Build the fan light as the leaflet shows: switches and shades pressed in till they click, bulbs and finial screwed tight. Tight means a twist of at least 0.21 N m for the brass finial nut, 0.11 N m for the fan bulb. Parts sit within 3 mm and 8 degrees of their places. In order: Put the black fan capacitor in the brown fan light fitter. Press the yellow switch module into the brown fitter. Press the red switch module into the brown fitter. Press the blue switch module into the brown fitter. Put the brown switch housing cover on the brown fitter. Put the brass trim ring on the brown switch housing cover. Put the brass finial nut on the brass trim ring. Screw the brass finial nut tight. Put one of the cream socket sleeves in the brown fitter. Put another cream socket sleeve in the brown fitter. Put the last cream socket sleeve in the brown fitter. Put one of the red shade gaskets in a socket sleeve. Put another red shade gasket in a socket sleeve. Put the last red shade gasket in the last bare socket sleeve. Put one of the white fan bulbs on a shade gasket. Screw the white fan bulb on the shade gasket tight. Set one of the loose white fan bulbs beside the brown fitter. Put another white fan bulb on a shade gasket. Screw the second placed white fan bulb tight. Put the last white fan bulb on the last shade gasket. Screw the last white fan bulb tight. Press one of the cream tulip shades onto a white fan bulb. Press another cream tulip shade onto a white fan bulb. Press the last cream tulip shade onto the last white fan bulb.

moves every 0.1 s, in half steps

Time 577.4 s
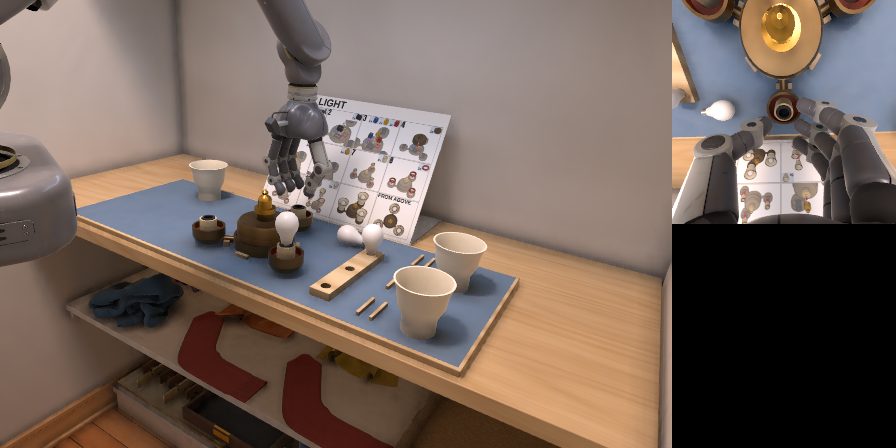C522 R483574500500600500420500560028t500473675i530525678m500524678r470525678e443445432

R500500500500528500500t500510497i500494498m500495499r500494499
R501500498500554500500t500502500i500499500m500499500r500499500
R501500498500578500500t500498501i500501501m500501501r500501501
R499500497500596500500m500503501r500503501e468498521
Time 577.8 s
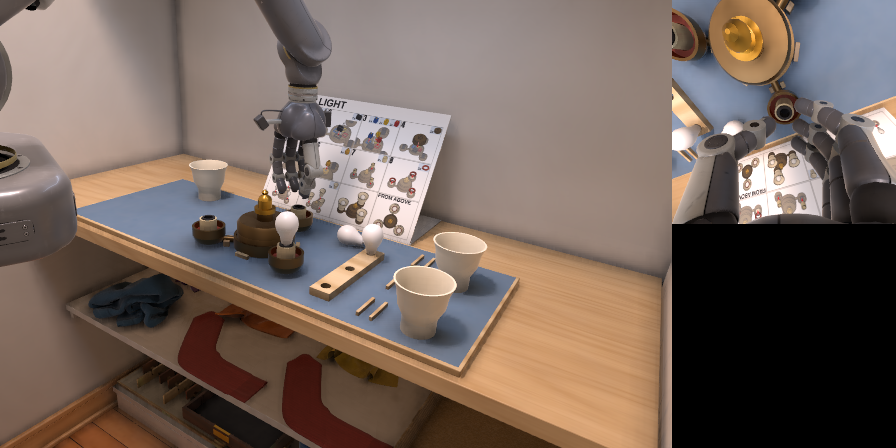C522 R483574500500600500458500591023t500476675i530523678m500522678r470523678e440445434

R499500497500604500500
R496500498500604500500i500501500
R498500499500604500500
R497500501500604500500
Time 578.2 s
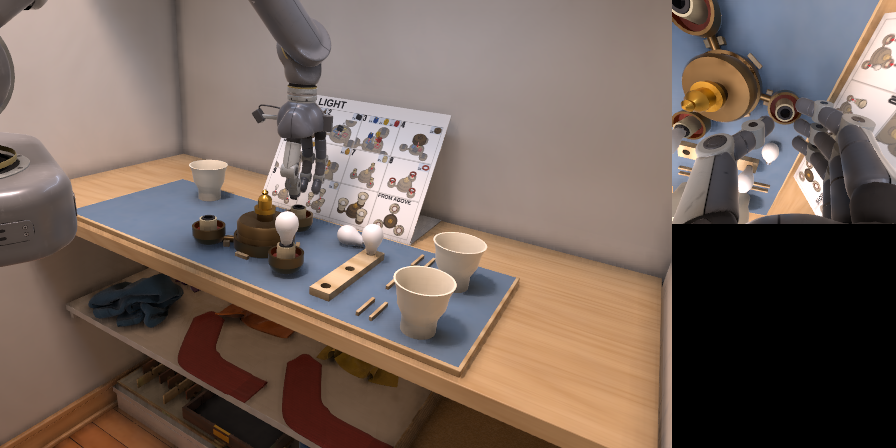C522 R482574499500600500528500596026t500475676i530524678m500524678r470524678e433445439

R497500501500604500500
R497500501500604500500
R499500502500604500500e463510527
R499500502500604500500
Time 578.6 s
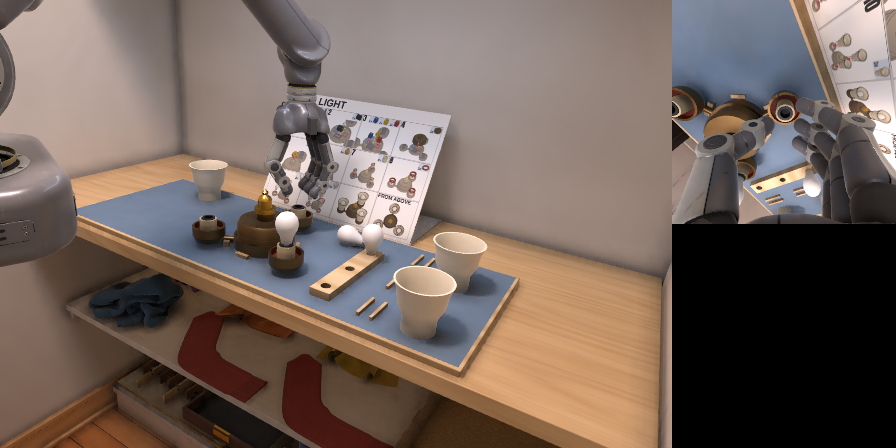C522 R482574500500600500589500545026t500475676i530524678m500524678r470524678e426446444

R499500502500602500500
R501500503500604500500
R501500503500604500500
R499502502500604500500
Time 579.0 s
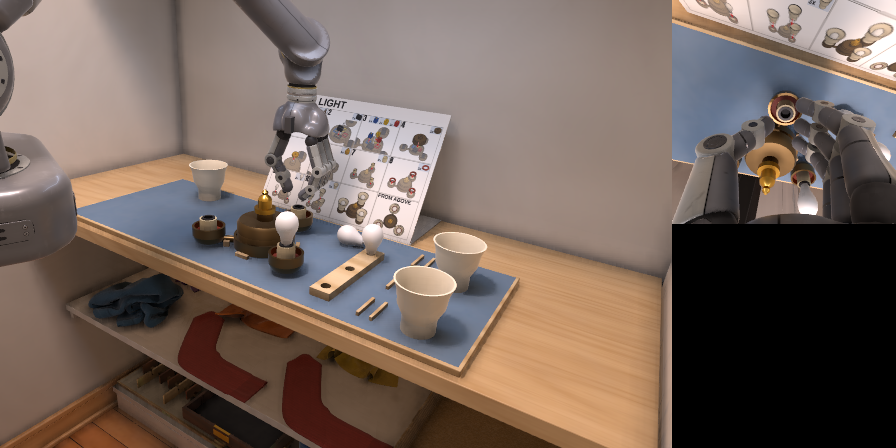C522 R482574500499600500591501458026t500475676i530524678m500524678r470524678e419449449

R499500502500604500500
R502500501498600499500
R502500501498584499500
R502502501500568500500e473522521
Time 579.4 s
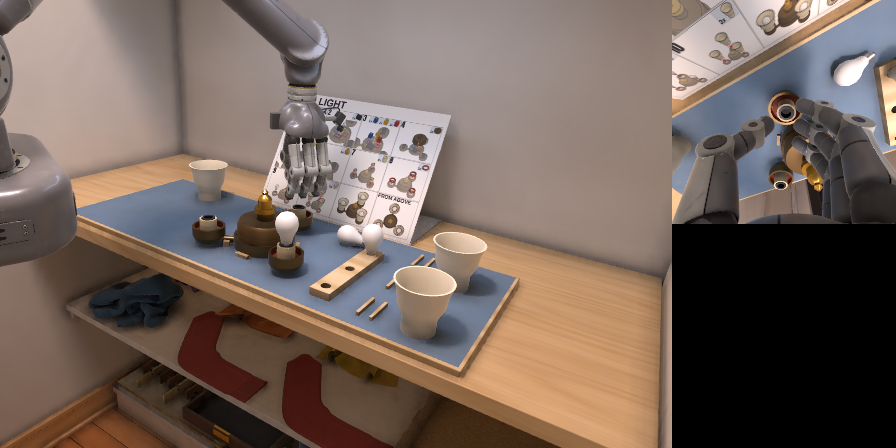C522 R482574501500600500541500409026t500475676i530524678m500524678r470524678e412454455

R502500501500560500500
R501500498500558500500
R503500499500558500500
R503502499500560500500
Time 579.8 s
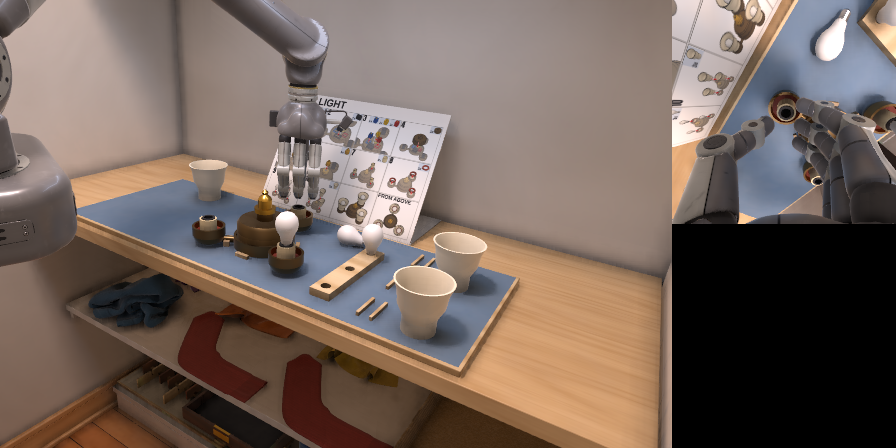C522 R483574501499600500496500400026t500475676i530524678m500524678r470524678e407458458

R503500499498560499500
R500500500498558499500
R500500500500558500500
R501502498500556500500
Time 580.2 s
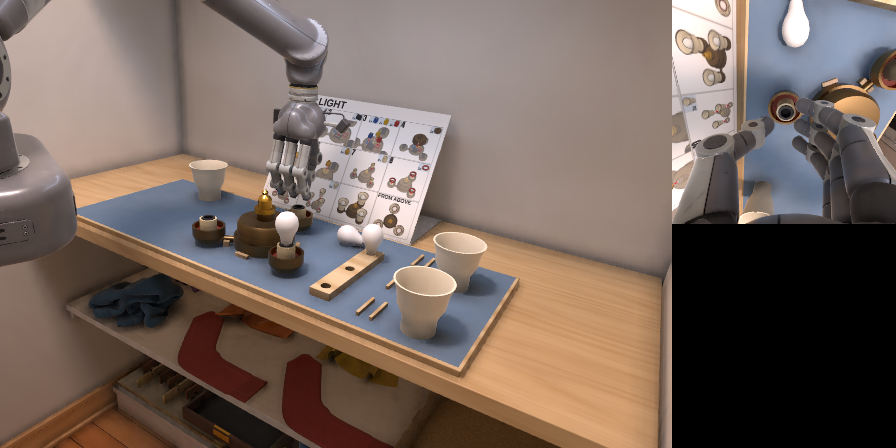C522 R483575501499600500452500413026t500475676i530524678m500524678r470524678e403463461

R501500498500534500500
hold
R500500500
hold
R500500500500500500500t500495500i500504500m500504500r500504500
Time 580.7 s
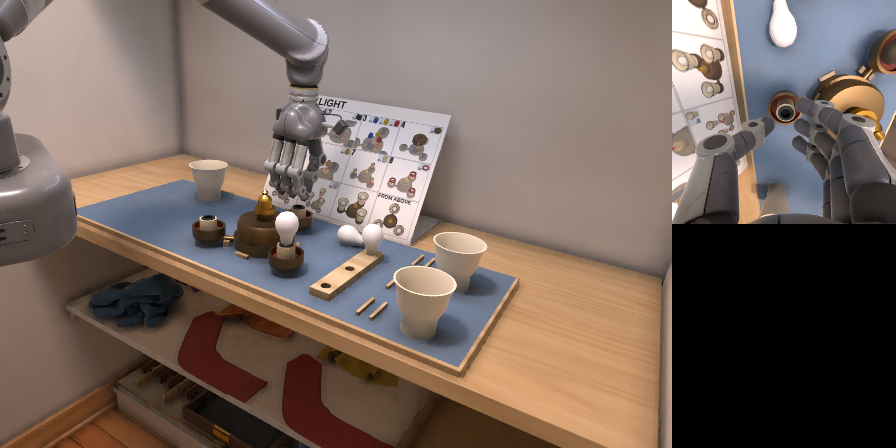C522 R483575501500600500443500418026t500475676i530524678m500524678r470524678e402464462

Rt500488500i500512500m500512500r500512500
Ri500511500
hold
Rt500496500
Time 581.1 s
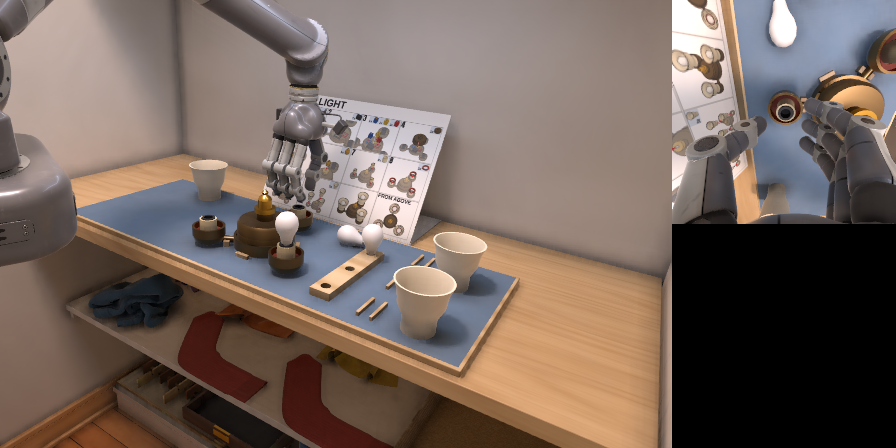C522 R483575501500600500443500418049t500463676i530535678m500535678r470535678e402464462

hold
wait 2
R500500500500498500500t500502500i500498500m500498500r500498500
R500500500501494498500t500506499i500496499m500496499r500497499
R500500500501480498500t500503500i500498500m500498500r500498500
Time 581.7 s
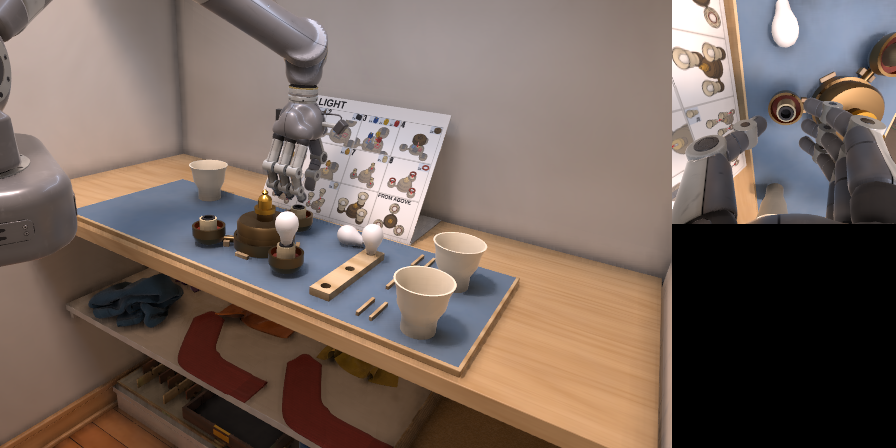C522 R483575501500600500447500415045t500465675i530533678m500533678r470534678e402464462

R498500499500462500500t500499500i500501500
R499500497500432500500i500501500m500501500
R500500496500404500500t500498500
R499498497500392500500
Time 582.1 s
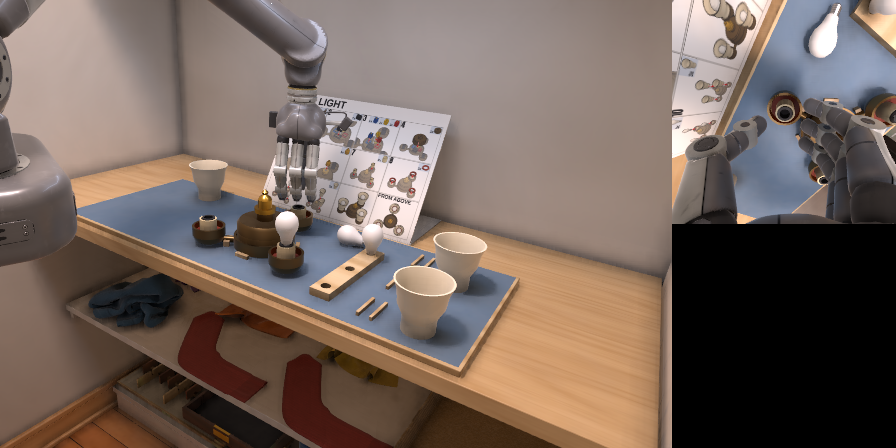C522 R483575500500600500503500400047t500464676i530534678m500534678r470534678e406459458

R500498500500392500500
R500498500500392500500
R500498500500392500500
R499498497500392500500
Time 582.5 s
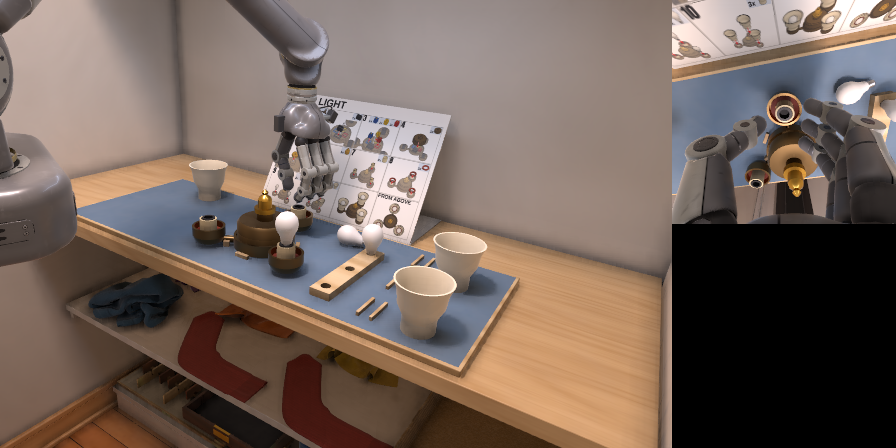C522 R482575500500600500577500437047t500464676i530534678m500534678r470534678e414452452

R498500499500400500500
R500500500500438500500
hold
hold
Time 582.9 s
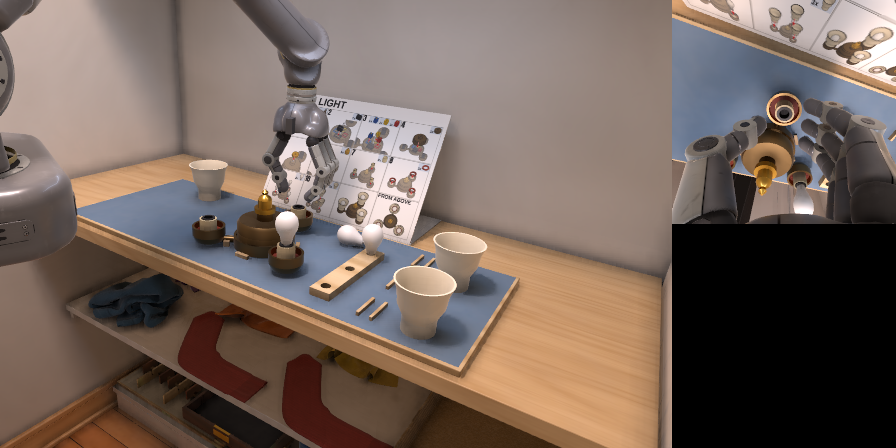C522 R482575500500600500596500470047t500464676i530534678m500534678r470534678e419449449

hold
Rt500504500i500496500m500496500r500495500
Rt500510500i500490500m500490500
Ri500495500m500495500r500495500
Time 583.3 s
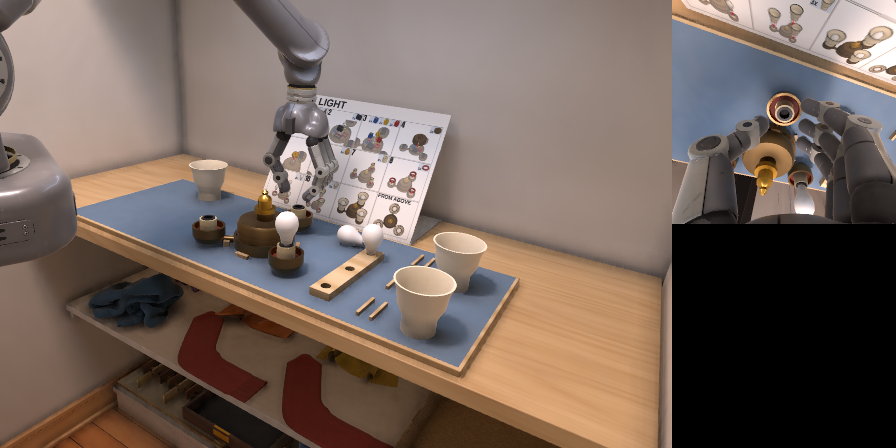C522 R482575500500600500595500470040t500467676i530530678m500530678r470530678e419449449

Rt500504500i500495500m500495500r500495500
Ri500500501m500499500r500499500
Rt500503499i500497499m500497499r500498499
Rt500502500i500497500m500497500r500497500
Rt500504499i500497499r500497499
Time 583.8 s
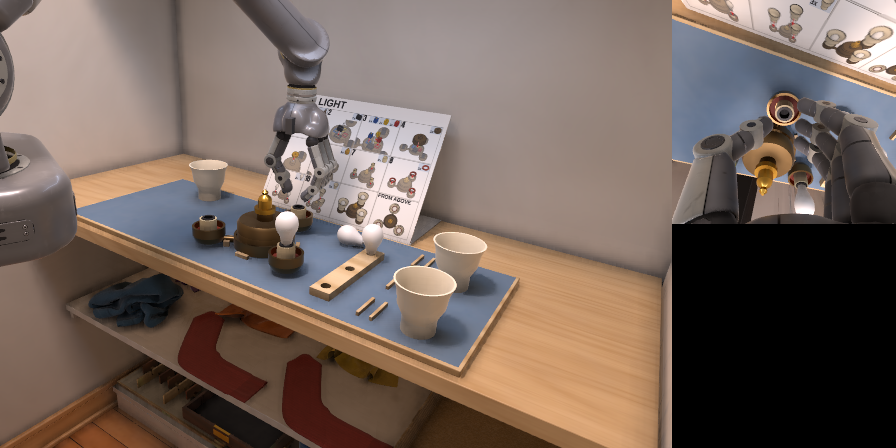C522 R482575500500600500595500470029t500473675i530525678m500525678r470526678e419449449

Rt500509497i500495499m500496499r500495499
Rt500501500i500499500m500499500r500499500
R500500500500504500500t500505499i500497500m500497499r500497500
R500500500500526500500t500496502i500502501m500501501r500501501e486508511
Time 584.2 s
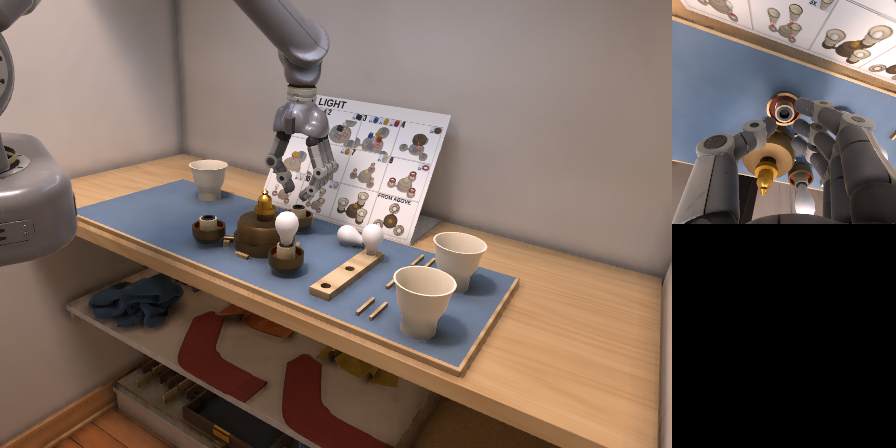C522 R482575500500600500595500468022t500478674i530522677m500522677r470523677e419449449

R499500502499550502500
R497500503500560500500
R499500502500560500500m500501500
R500498500500558500500
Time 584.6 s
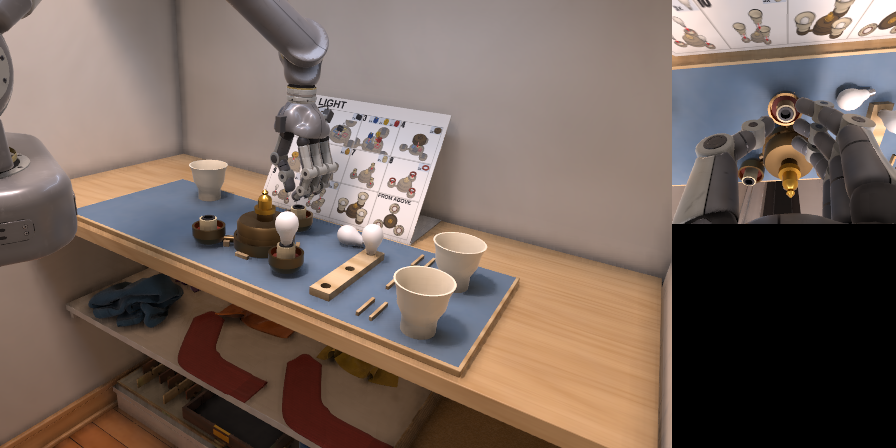C522 R482575501500600500573500432025t500475676i530523678m500523678r470523678e415452453

R500500500500556500500
R500502500500558500500
R502500501500560500500
R502500501500560500500
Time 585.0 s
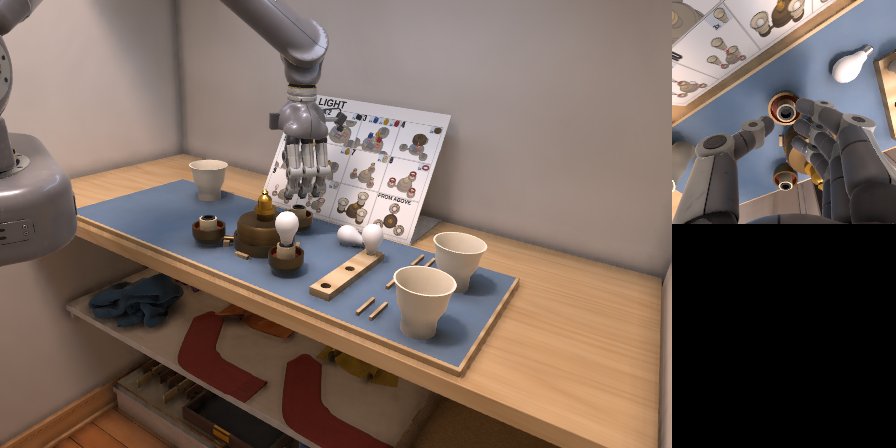C522 R482575501500600500541500409026t500475676i530524678m500524678r470523678e411455456

R500500500500558500500
R502500501500558500500
R500500500500560500500
R503500499500560500500
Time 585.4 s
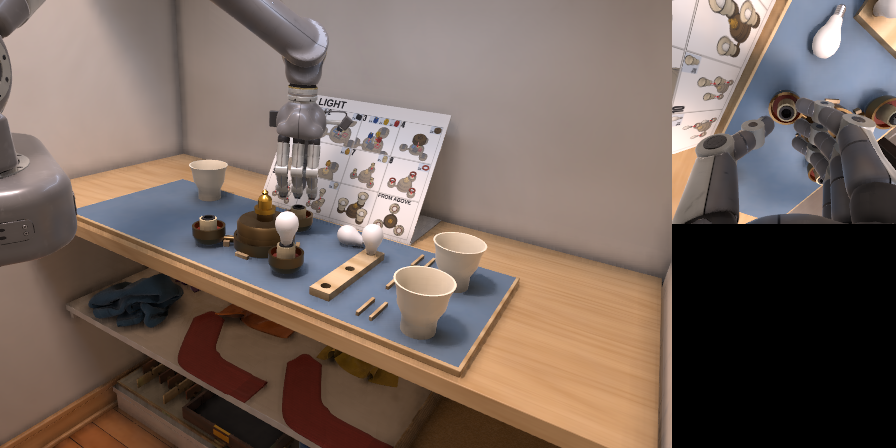C522 R483575501500600500490500401026t500475676i530524678m500524678r470523678e406459459

R501500498500560500500
R503500499500558500500
R501500498498554499500
R500500500500534500500e486520511
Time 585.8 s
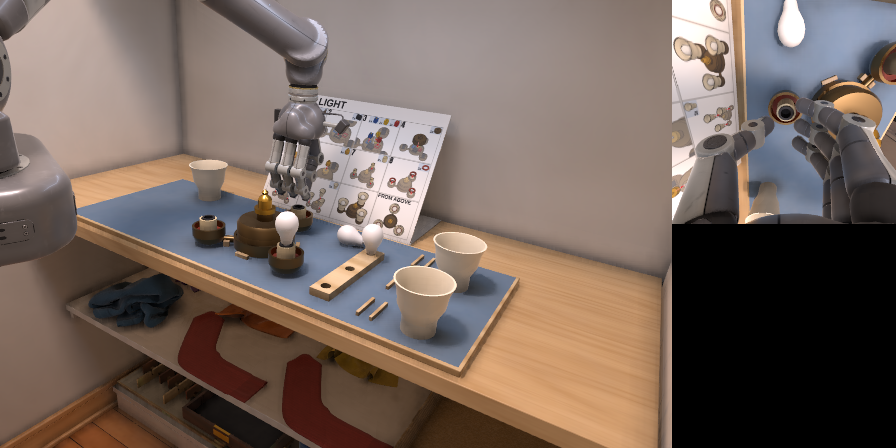C522 R483575501500600500452500413026t500475676i530524678m500524678r470523678e403463461

R500500500
R501500498500500500500
hold
R500500500
hold
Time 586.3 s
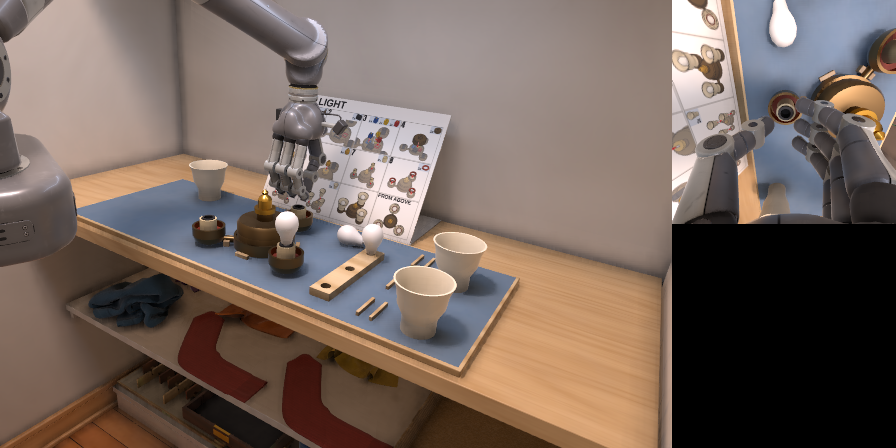C522 R483575501500600500443500418026t500475676i530524678m500524678r470523678e402465462

Rt500491500i500508500m500508500r500509500
Rt500488500i500512500m500512500r500512500
hold
hold
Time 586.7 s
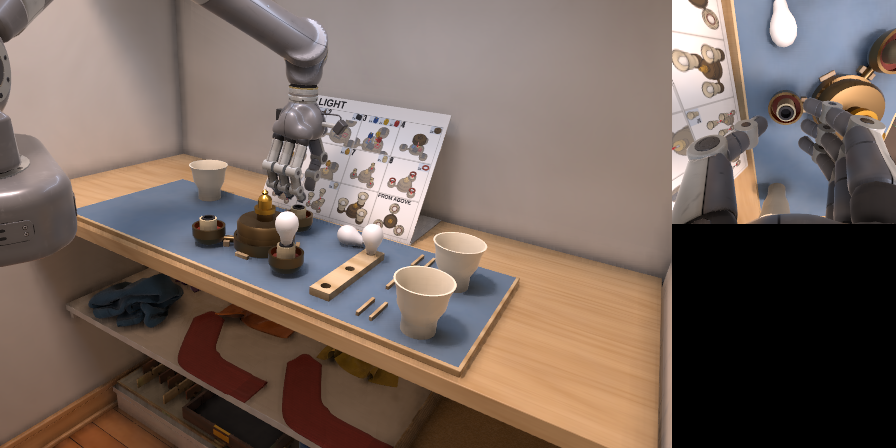C522 R483575501500600500443500418047t500464676i530534678m500534678r470534678e402465462

hold
hold
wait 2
R500500500500498500500t500502500i500499500m500499500r500499500
R500500500500494500500t500506499i500496499m500497499r500497499
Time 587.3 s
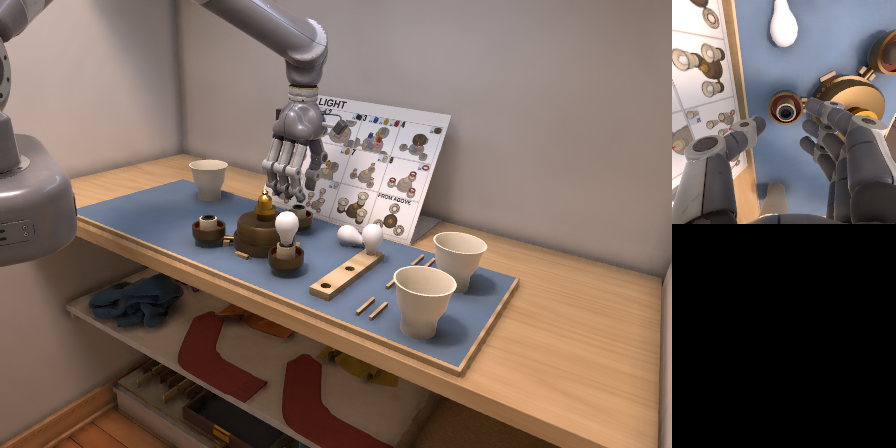C522 R483575501500600500445500417049t500463676i530535678m500535678r470535678e402465462

R500500500500480500500t500503500i500498500m500498500r500498500
R498500499500462500500t500499500m500499500r500499500
R499498497500434500500i500501500
R498500495500410500500r500501500
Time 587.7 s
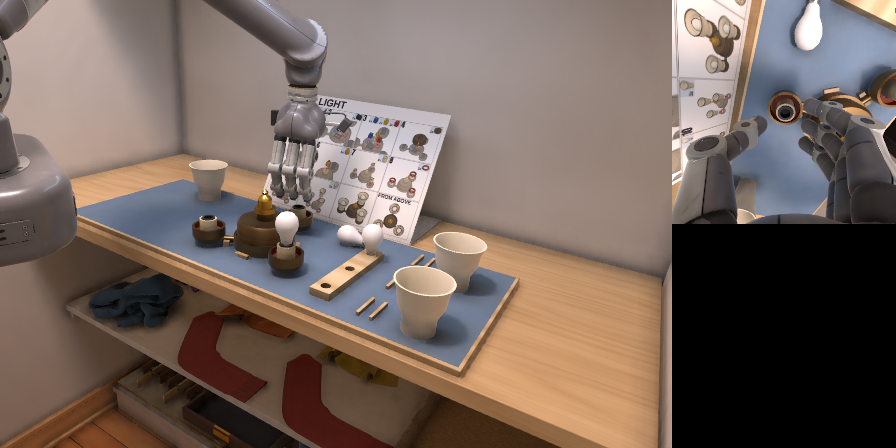C522 R483575500500600500481500402046t500464676i530534678m500534678r470533678e404461460

R499500497500400500500
R500498500500398500500
R500498500500398500500
R500500500500398500500
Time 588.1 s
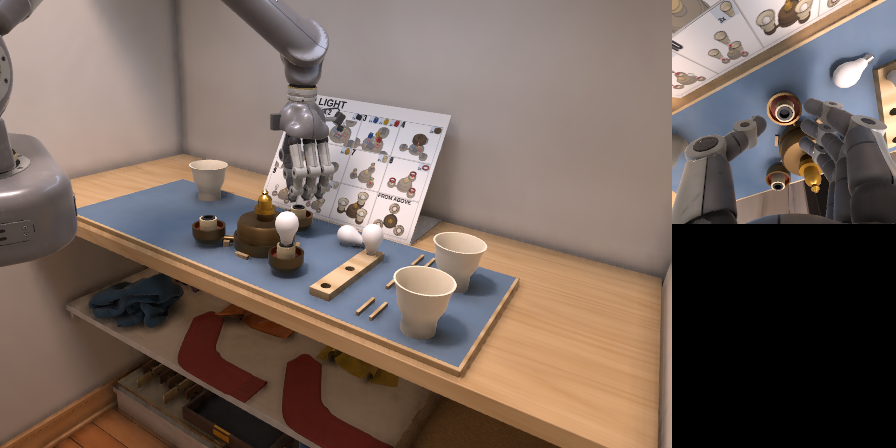C522 R482575500500600500557500418047t500464676i530534678m500534678r470534678e412454454

R500500500500398500500
R500498500500398500500
R498498499500398500500
R501498498500398500500
